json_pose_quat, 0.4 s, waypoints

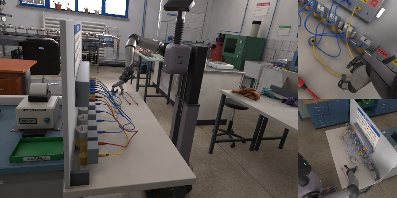R 487 115 888, -5 34 -94, 99 17 1, 12, tips 14 22 91, 14 57 91, 5 36 63, -8 34 55. Base. Camera 679 1472 1352, -28 -90 -32, -96 26 10
{"arm": {"position": [0.487, 0.115, 0.888], "rotation": [0.131, -0.634, -0.754, -0.114], "gripper": 0.012, "thumb": [0.014, 0.022, 0.091], "index": [0.014, 0.057, 0.091], "middle": [0.005, 0.036, 0.063], "ring": [-0.008, 0.034, 0.055]}, "base": [0.000, 0.000, 0.000]}

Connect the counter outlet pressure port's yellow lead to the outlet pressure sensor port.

{"arm": {"position": [0.482, 0.149, 0.877], "rotation": [0.127, -0.667, -0.725, -0.119], "gripper": 0.005, "thumb": [0.014, 0.025, 0.090], "index": [0.014, 0.055, 0.090], "middle": [0.005, 0.036, 0.062]}}
